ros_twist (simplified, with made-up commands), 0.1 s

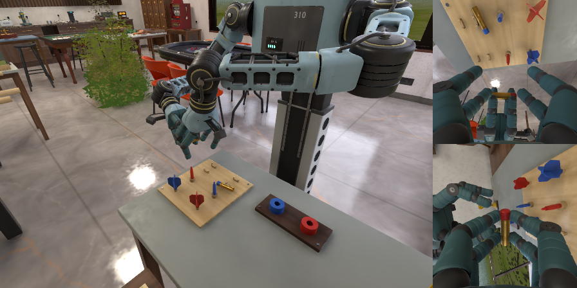R 487 -64 146, 24 90 -37, -11 -35 -93, 8, tips 19 -11 131, 19 13 130, -19 12 130, -19 -12 130. L 502 -7 160, -8 -30 -95, 98 -18 -2, 62, tips 19 39 131, 19 -39 131, -19 -27 130, -19 27 129. Base. Camera 828 403 487, -59 -61 -53, -71 70 -2

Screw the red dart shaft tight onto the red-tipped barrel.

right_twist: {linear: {x: -0.046, y: -0.155, z: 0.064}, angular: {x: 0.34, y: 1.31, z: -0.53}}
right_gripper: {position: 0.000}
right_thumb: {thumb_x: 0.000, thumb_y: 0.000, thumb_z: 0.000}
right_index: {index_x: 0.000, index_y: 0.000, index_z: 0.000}
right_middle: {middle_x: 0.000, middle_y: 0.000, middle_z: 0.000}
right_ring: {ring_x: 0.000, ring_y: 0.000, ring_z: 0.000}
left_twist: {linear: {x: -0.003, y: -0.026, z: -0.009}, angular: {x: 0.23, y: 0.32, z: 1.57}}
left_gripper: {position: 0.062}
left_thumb: {thumb_x: 0.000, thumb_y: 0.000, thumb_z: 0.000}
left_index: {index_x: 0.000, index_y: 0.000, index_z: 0.000}
left_middle: {middle_x: 0.000, middle_y: -0.028, middle_z: -0.001}
left_ring: {ring_x: 0.000, ring_y: 0.027, ring_z: 0.000}
cmd_vel: {linear: {x: 0.000, y: 0.000}, angular: {z: 0.00}}
